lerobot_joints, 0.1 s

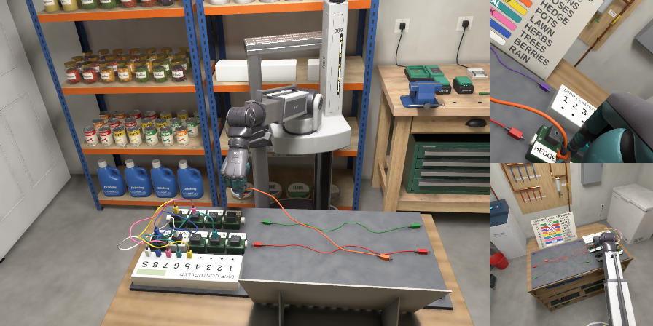R joints 30 108 123 8 -72 -10, 656 -308 167, 1 1 -100, 94 -33 1, 0, tips 19 40 121, 16 61 122, 7 32 71, -8 29 64, -17 31 57. Torso joints 555. Base. Camera 1678 -335 925, -84 4 -54, 9 99 -7
{"j1.pos": 30.1, "j2.pos": 108.4, "j3.pos": 123.1, "j4.pos": 7.5, "j5.pos": -71.7, "j6.pos": -10.5, "grip.pos": 0, "thumb_x.pos": 18.6, "thumb_y.pos": 39.6, "thumb_z.pos": 121.2, "index_x.pos": 15.9, "index_y.pos": 60.8, "index_z.pos": 122.0, "middle_x.pos": 6.9, "middle_y.pos": 32.1, "middle_z.pos": 70.6, "ring_x.pos": -7.6, "ring_y.pos": 29.1, "ring_z.pos": 63.7, "little_x.pos": -17.1, "little_y.pos": 31.1, "little_z.pos": 56.5, "t1.pos": 555.3, "forward.pos": 0.0, "left.pos": 0.0, "turn_left.pos": 0.0}

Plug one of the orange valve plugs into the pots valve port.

{"j1.pos": 36.1, "j2.pos": 107.0, "j3.pos": 127.5, "j4.pos": 18.8, "j5.pos": -73.0, "j6.pos": -13.0, "grip.pos": 0, "thumb_x.pos": 21.8, "thumb_y.pos": 72.5, "thumb_z.pos": 101.7, "index_x.pos": 22.6, "index_y.pos": 27.0, "index_z.pos": 106.5, "middle_x.pos": 6.8, "middle_y.pos": 32.0, "middle_z.pos": 70.3, "ring_x.pos": -7.9, "ring_y.pos": 29.0, "ring_z.pos": 62.9, "little_x.pos": -16.4, "little_y.pos": 31.0, "little_z.pos": 57.6, "t1.pos": 555.3, "forward.pos": 0.0, "left.pos": 0.1, "turn_left.pos": 0.0}
